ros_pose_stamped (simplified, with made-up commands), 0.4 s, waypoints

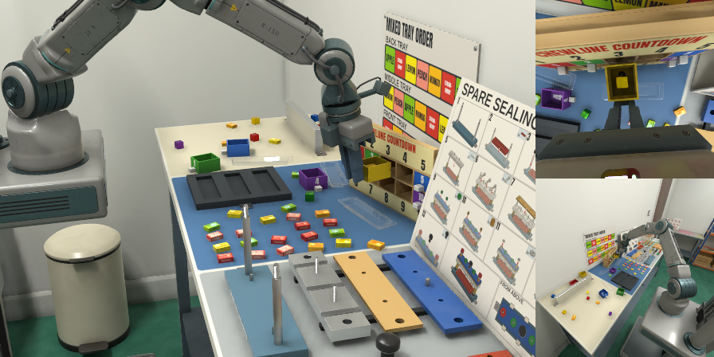R 633 -283 85, 21 6 -98, 27 -96 0, 13. Base. Camera 205 -1472 558, 20 91 -36, 97 -22 -3
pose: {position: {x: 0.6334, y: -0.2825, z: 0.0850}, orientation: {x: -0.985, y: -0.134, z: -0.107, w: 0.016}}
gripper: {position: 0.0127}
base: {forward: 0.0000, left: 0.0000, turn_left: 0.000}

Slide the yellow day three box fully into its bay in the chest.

pose: {position: {x: 0.6359, y: -0.2821, z: 0.0847}, orientation: {x: -0.985, y: -0.133, z: -0.107, w: 0.016}}
gripper: {position: 0.0067}
